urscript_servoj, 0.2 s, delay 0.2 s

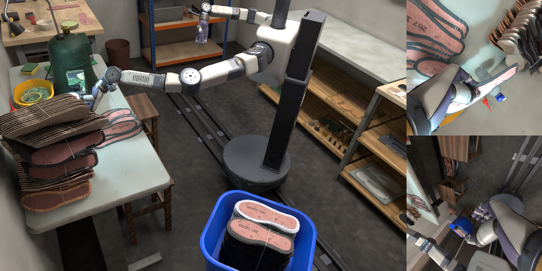R joints 77 47 -74 81 -47 82 -87, 535 -114 919, -41 91 1, 11 7 -99, 47, tips 15 15 125, 21 78 125, 4 78 125, -12 79 121, -27 80 110. L joints 74 55 -55 35 -147 51 30, 664 806 913, 67 74 0, 14 -12 98, 0, tips 15 -37 124, 20 -52 126, 4 -50 125, -13 -47 122, -27 -49 109. Torso joints 543. Base. Camera -265 1539 1706, 30 -70 -65, -89 -45 6
servoj([1.3447, 0.8192, -1.2917, 1.4200, -0.8210, 1.4294, -1.5176]) # right
rq_move(129) # right
set_thumb([0.015, 0.015, 0.125]) # right
set_index([0.021, 0.078, 0.125]) # right
set_middle([0.004, 0.078, 0.125]) # right
set_ring([-0.012, 0.079, 0.121]) # right
set_little([-0.027, 0.080, 0.110]) # right
servoj([1.2899, 0.9598, -0.9619, 0.6145, -2.5588, 0.8904, 0.5280]) # left
rq_move(255) # left
set_thumb([0.015, -0.037, 0.124]) # left
set_index([0.020, -0.052, 0.126]) # left
set_middle([0.004, -0.050, 0.125]) # left
set_ring([-0.013, -0.047, 0.122]) # left
set_little([-0.027, -0.049, 0.109]) # left
set_torso([0.543])
set_base([0.000, 0.000, 0.0000])

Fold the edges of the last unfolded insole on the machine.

set_little([-0.028, 0.079, 0.109]) # right
servoj([1.2865, 0.9429, -0.9766, 0.6320, -2.6115, 0.9330, 0.6191]) # left
set_thumb([0.016, -0.054, 0.119]) # left
set_index([0.020, -0.040, 0.121]) # left
set_middle([0.004, -0.045, 0.123]) # left
set_ring([-0.012, -0.046, 0.121]) # left
set_little([-0.028, -0.048, 0.109]) # left
set_base([0.000, 0.000, 0.0001])
